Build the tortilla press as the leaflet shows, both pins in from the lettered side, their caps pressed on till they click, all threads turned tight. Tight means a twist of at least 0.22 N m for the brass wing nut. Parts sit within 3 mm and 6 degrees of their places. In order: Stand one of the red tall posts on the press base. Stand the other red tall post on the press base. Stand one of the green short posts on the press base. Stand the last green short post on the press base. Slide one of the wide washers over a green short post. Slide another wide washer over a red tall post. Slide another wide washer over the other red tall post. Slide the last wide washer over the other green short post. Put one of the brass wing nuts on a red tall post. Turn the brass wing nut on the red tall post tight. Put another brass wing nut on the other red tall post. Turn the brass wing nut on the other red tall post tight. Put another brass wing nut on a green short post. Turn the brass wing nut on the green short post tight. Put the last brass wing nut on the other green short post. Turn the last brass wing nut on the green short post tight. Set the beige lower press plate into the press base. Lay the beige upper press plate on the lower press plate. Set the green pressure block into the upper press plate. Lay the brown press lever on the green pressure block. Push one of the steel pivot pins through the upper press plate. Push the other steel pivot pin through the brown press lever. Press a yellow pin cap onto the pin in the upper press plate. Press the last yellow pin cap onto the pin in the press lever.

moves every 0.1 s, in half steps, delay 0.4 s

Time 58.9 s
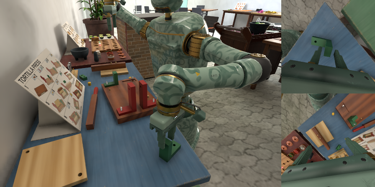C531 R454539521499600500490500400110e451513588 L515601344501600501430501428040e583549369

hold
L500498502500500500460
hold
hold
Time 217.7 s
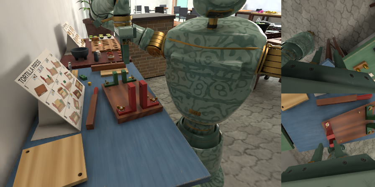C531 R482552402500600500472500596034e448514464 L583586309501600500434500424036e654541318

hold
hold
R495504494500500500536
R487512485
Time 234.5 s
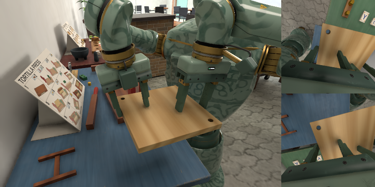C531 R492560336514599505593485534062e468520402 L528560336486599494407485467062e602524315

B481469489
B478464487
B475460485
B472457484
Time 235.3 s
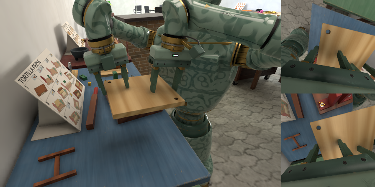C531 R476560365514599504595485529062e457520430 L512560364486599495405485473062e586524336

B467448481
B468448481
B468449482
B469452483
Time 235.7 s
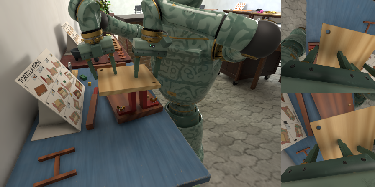C531 R463560394514599503596485524062e448520458 L498560390486599496404485478062e572524358

B471454483
B473457484
B476461486
B479466488
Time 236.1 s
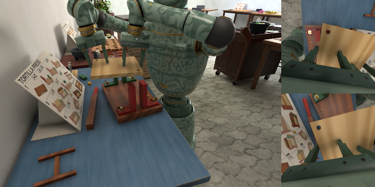C531 R450560424514599503597485519062e439520490 L486560418486599497403485483062e557524382

B481470489
B484475491
B488481493
B493487496
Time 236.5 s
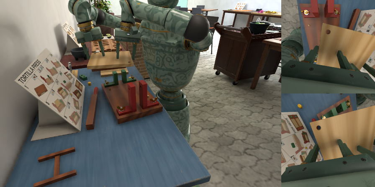C531 R442560449514599502598485514062e433520516 L477560442485599497402485487062e546524403

B496494498
hold
hold
hold
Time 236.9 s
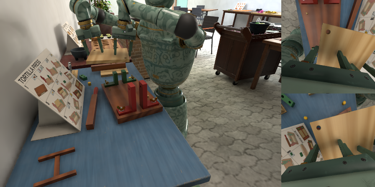C531 R437559463515599501598485512062e430520532 L472560455485599497402485490062e540523416

hold
hold
L494496501
R520500496 L498500500502498504500
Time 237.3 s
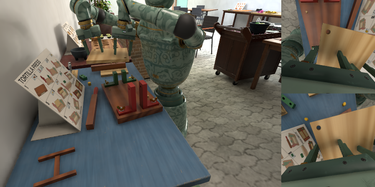C531 R437560464514599502598486512062e430520534 L472560456485599498402485490062e539524418

R527508490499496494500 L504506496502496504500
R536518481499492494500 L515516491500494504500
R547526472500490496500 L523526484500492504500
R558536461500486496500 L536538477499488506500
R564546453499482494500 L544546474499482506500
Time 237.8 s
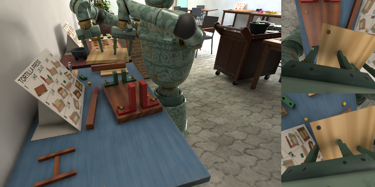C531 R437560463514599502598485512062e430520534 L472561456485599498402485489062e539524417

R569550448499478494500 L549548472502480504500
R569552446500476496500 L547550472500480504500
R566556449500478496500 L544554474500480504500
R564560455498480496500 L540558477500480504500
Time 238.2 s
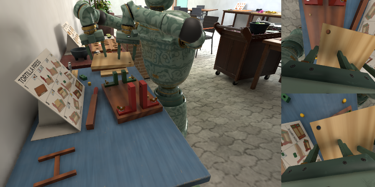C531 R443566458514599503597486517062e432523528 L478567452485599497402485484062e546527414

R553568466499484494500 L530564482500484504500
R542572473501486494500 L521568486500488504500
R531568485 L509564491
R524556496 L501552494
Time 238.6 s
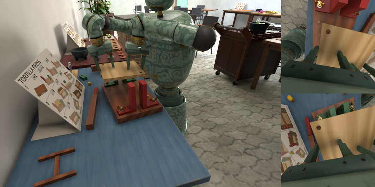C531 R454577447513599505594486531062e441530516 L489578446485599495406485470062e557534409

R518538502 L496534500
R516522503 L494518499
R516510503 L494506499
hold
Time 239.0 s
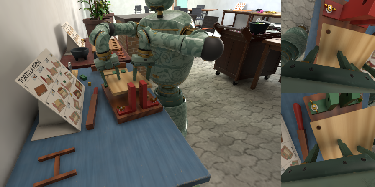C531 R460592440513599506591486539062e446539510 L495593443486599494409485462062e564543407

hold
hold
hold
R516496503
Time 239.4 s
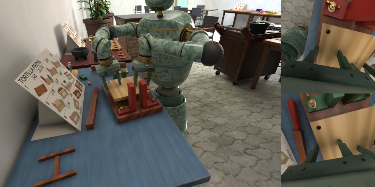C531 R460598440513599505591486539062e446542510 L496599443486599494409485462062e564547406

R518496504 L488494499
R520496502
R522496502 L486494497498500506500
hold
R522496504501498494500
hold
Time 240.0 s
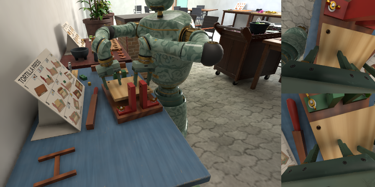C531 R460598441513599505591486539062e446542510 L495599443487599494409485462062e564547406

hold
R522508504501498490500 L488502499498500504500
R524516504 L490510499
R524516504 L490512499
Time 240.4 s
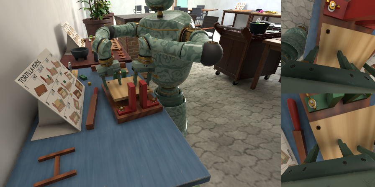C531 R460598440512599505591487539063e446542510 L495599443487599494409485462063e564547406

R524512504 L490510497
R524510504 L490506499
R522510504 L488506499
R522510504 L488506499
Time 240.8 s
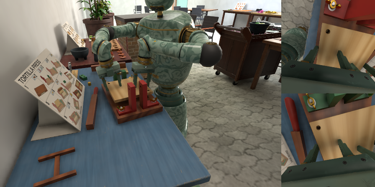C531 R460600440513599505591486539063e445543510 L495601443488599493408486462063e563548407

R522510504 L488506497
R522508504 L488506497
R522508504 L488506499
R524510504 L490506499
